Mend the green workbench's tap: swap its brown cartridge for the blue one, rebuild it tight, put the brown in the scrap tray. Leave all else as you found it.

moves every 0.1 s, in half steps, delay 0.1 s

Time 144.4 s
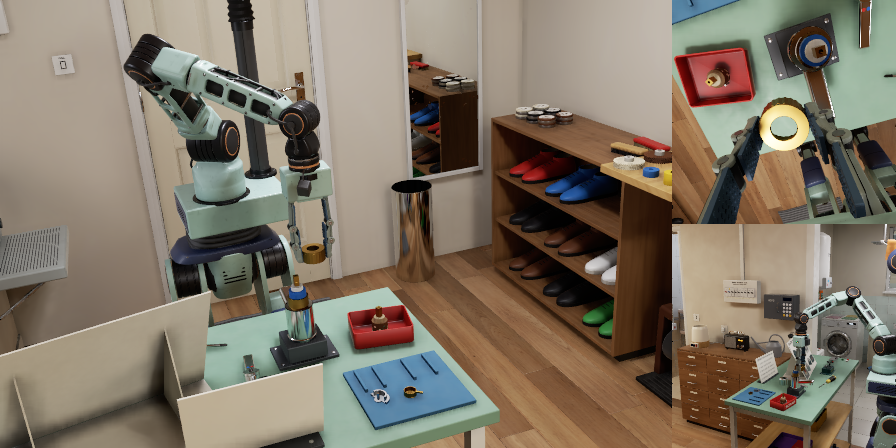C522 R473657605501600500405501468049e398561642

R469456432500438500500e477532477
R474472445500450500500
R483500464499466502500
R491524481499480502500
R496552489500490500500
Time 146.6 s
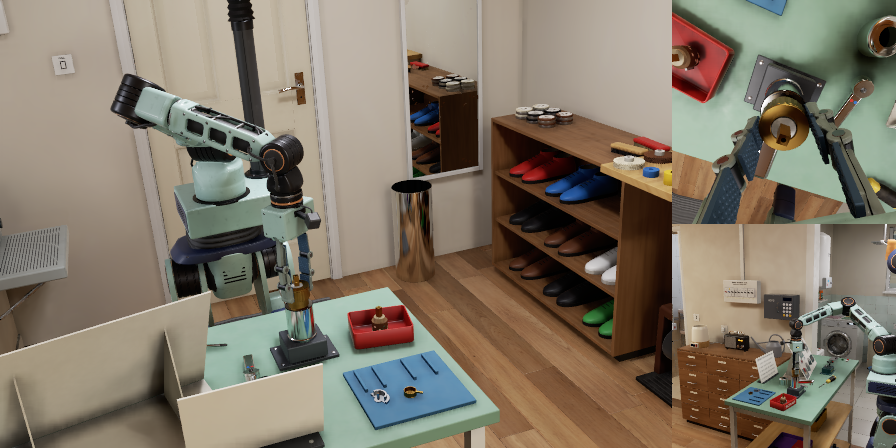C522 R465670589501600500440500420049e390578631

R500504500500526500500
R500504500500554500500
R500504500500582500500
R500504500500604500500e518472514
R500504500500612500500
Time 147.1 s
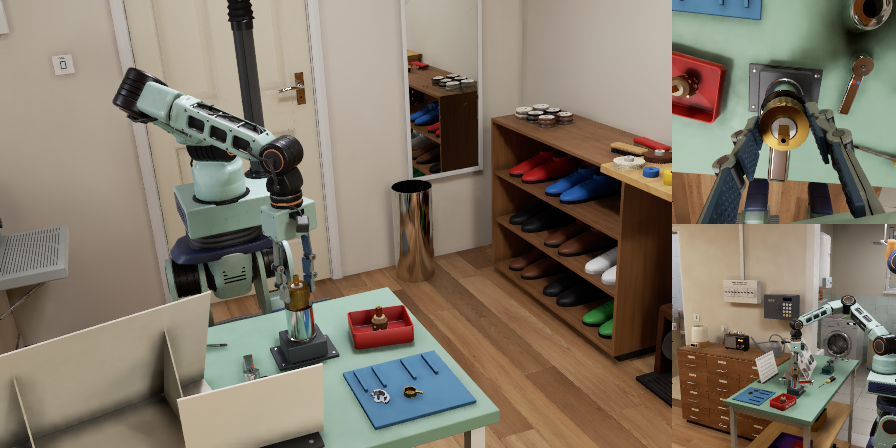C522 R465671589502600499415501447049e393575632

R500504500500614500500
R500504500499614502500e525470518
R500504500499614502500
R498504499500614500500
R498504499500616500500
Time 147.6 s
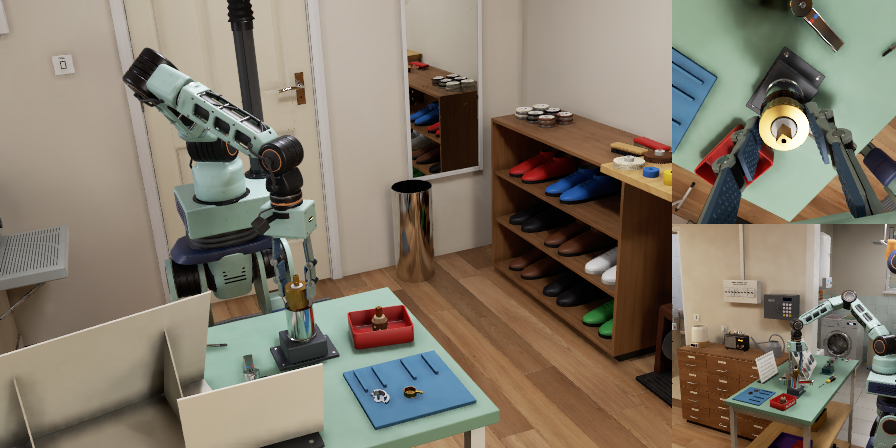C522 R465671589502600499412502548049e399567637

R498504499499614502500
R498504499499614502500e530478516
R498504499499614502500
R498504499500614500500
R498502499500614500500
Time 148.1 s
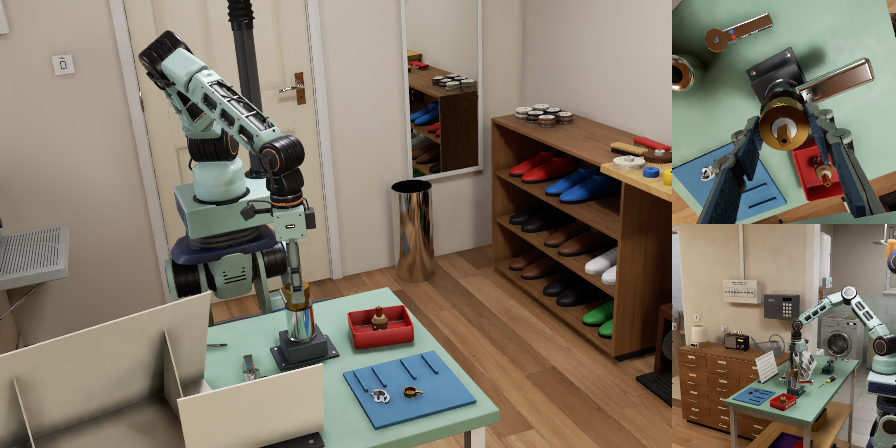C522 R465671589501600499500501600049e408560642

R498502499499614502500
R496502498499614502500
R496502498500614500500e527490512
R496502498500612500500
R496502498500614500500
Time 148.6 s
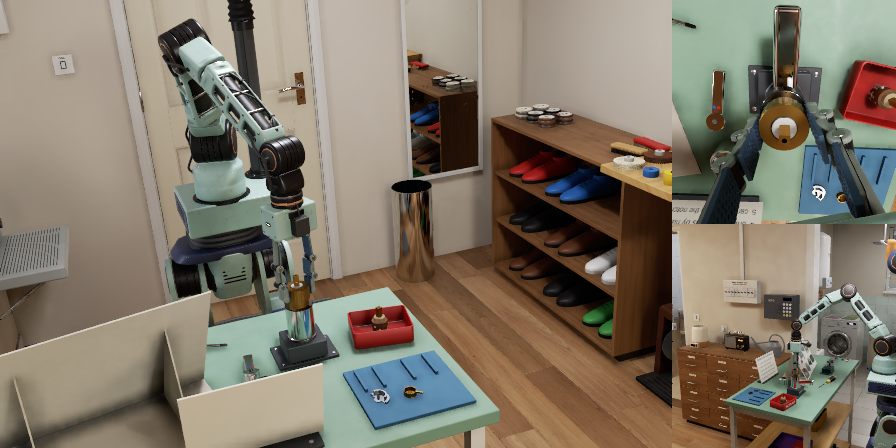C522 R465671590501600499588500548049e416555647

R496502498500614500500
R496502498500612500500
R496502498500612500500e524496511
R496502498500614500500
R495500498500612500500
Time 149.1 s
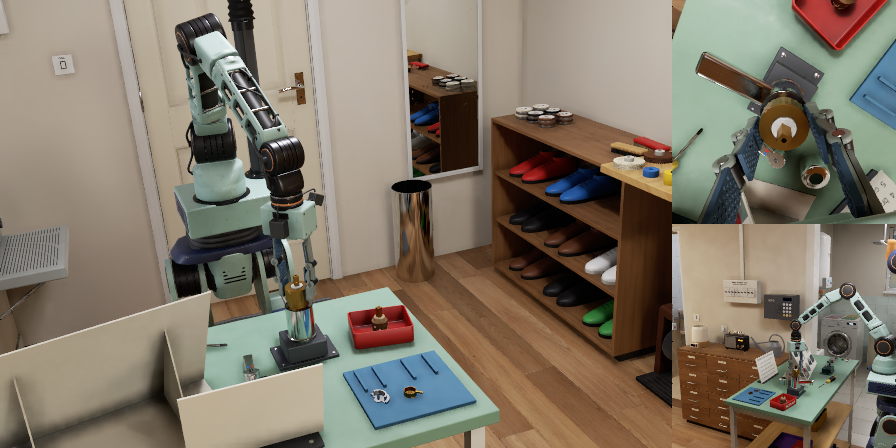C522 R466671590501600500584499446049e424553651

R495500498499614502500
R495500498499612502500
R495500498499612502500
R495500498499614502500e524498511
R495500498499610502500
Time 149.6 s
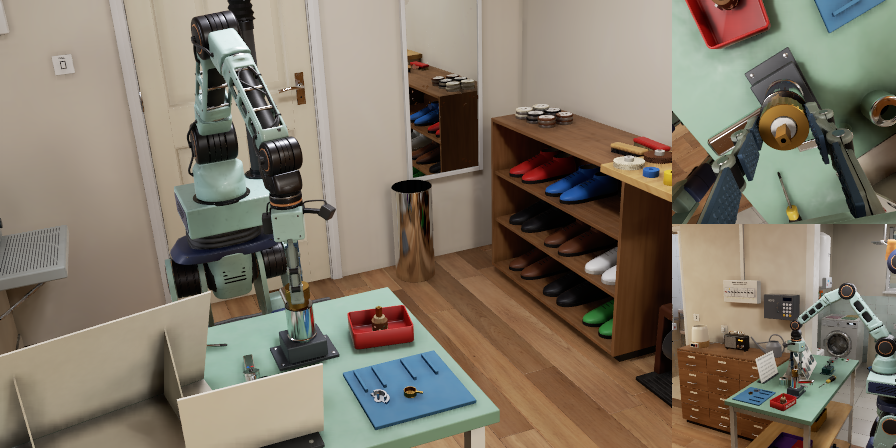C522 R466671590502600499493500400049e432552655

R495500498500592500500
R495500498500568500500
R495500498502538501500
hold
hold
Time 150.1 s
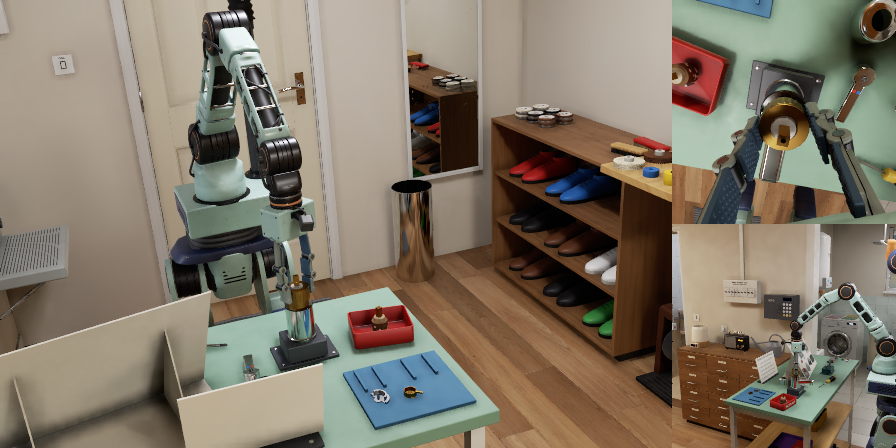C522 R466672590502600499428501431049e437551657

R495500498500500500517
hold
hold
R500500500
R502500501500494500500
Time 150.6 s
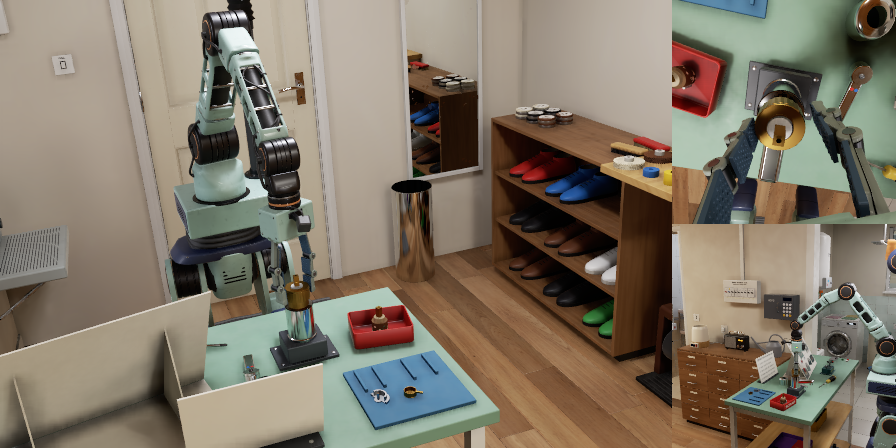C522 R465672589502600499427500432067e437551657

R502500501500472500500
R500500500500446500500
R500500500500418500500
R500500500502398501500
R500500500500390500500e470504484
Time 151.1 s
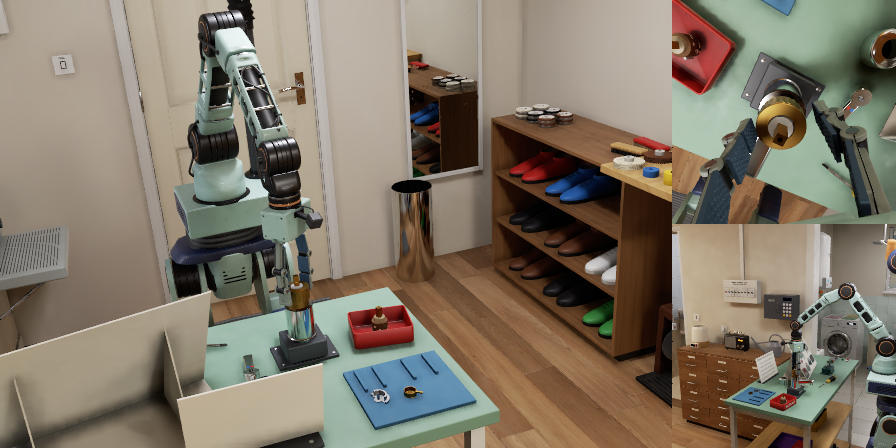C522 R465671589502600499458500409066e434551656

R500502500500388500500
R499500502500386500500
R502500501500386500500
R500502500500388500500
R500502500500388500500e469506482
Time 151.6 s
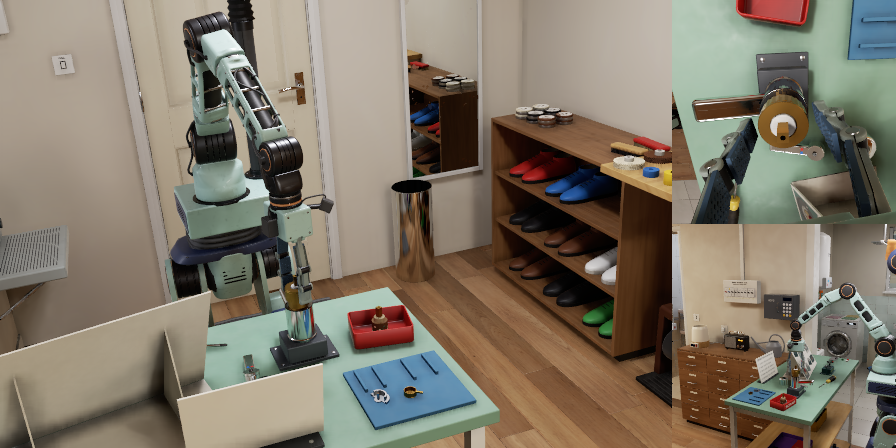C522 R465671589501600499559499419066e427552652

R500500500500388500500
R500500500500388500500
R500502500500386500500
R500502500502386501500
R500500500502388501500e468514484
